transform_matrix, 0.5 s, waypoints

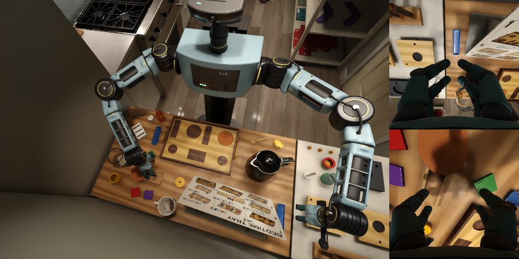R 489 -274 62, -1 1 -100, -91 -42 0, 90, tips 19 -53 131, 19 53 131, -19 54 131, -19 -53 131. L 541 449 246, 0 0 -100, 3 -100 0, 12, tips 19 14 131, 19 -15 131, -19 -15 131, -19 15 131. Base. Camera 601 100 1035, -36 -18 -92, -26 96 -9
right matrix: 0.420 -0.907 -0.007 0.489 -0.907 -0.420 0.008 -0.274 -0.010 0.003 -1.000 0.062; gripper: 0.090; thumb: 0.019 -0.053 0.131; index: 0.019 0.053 0.131; middle: -0.019 0.054 0.131; ring: -0.019 -0.053 0.131
left matrix: 1.000 0.029 -0.001 0.541 0.029 -1.000 -0.003 0.449 -0.001 0.003 -1.000 0.246; gripper: 0.012; thumb: 0.019 0.014 0.131; index: 0.019 -0.015 0.131; middle: -0.019 -0.015 0.131; ring: -0.019 0.015 0.131
base: 0.000 0.000 0.000

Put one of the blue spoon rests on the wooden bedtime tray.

right matrix: 0.497 -0.868 -0.003 0.542 -0.868 -0.497 0.002 -0.347 -0.003 0.002 -1.000 0.055; index: 0.019 0.054 0.131; middle: -0.019 0.053 0.131; ring: -0.019 -0.054 0.131
left matrix: 1.000 0.001 -0.001 0.544 0.001 -1.000 -0.002 0.452 -0.001 0.002 -1.000 0.184; gripper: 0.013
